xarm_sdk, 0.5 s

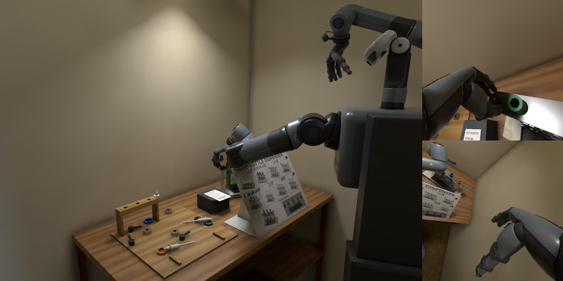R 387 117 641, -7 -39 -92, 89 39 -23, 96, tips 17 -13 122, 29 106 123, 6 107 125, -18 107 121. L 485 650 167, 0 0 -100, -15 -99 0, 31, tips 17 -23 124, 26 -71 124, 6 -70 124, -13 -42 58. Base. Camera -967 267 653, 93 29 -23, 29 -96 -1
right.set_servo_cartesian([386.7, 116.5, 640.7, -165.9, 19.0, 118.3])
right.set_gripper_position(850)
right.move_thumb(16.8, -12.8, 121.9)
right.move_index(29.1, 106.0, 123.5)
right.move_middle(5.6, 107.0, 124.6)
right.move_ring(-18.0, 106.8, 121.1)
left.set_servo_cartesian([485.3, 649.7, 166.7, 180.0, 0.1, -8.7])
left.set_gripper_position(275)
left.move_thumb(16.8, -23.0, 123.7)
left.move_index(25.7, -70.7, 124.4)
left.move_middle(5.6, -70.3, 124.3)
left.move_ring(-13.4, -41.7, 58.2)
base.move(0.0, 0.0, 0.0)

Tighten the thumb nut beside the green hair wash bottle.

right.set_servo_cartesian([386.8, 116.8, 640.6, -165.9, 18.9, 118.3])
right.move_thumb(16.8, -12.7, 121.9)
right.move_index(29.1, 105.9, 123.5)
left.set_servo_cartesian([485.8, 647.8, 168.7, 180.5, 0.3, 23.4])
left.set_gripper_position(290)
left.move_thumb(16.8, -22.6, 123.7)
left.move_index(25.7, -71.6, 124.4)
left.move_middle(5.6, -71.4, 124.3)
left.move_ring(-13.3, -40.0, 65.5)
base.move(0.0, 0.1, 0.0)
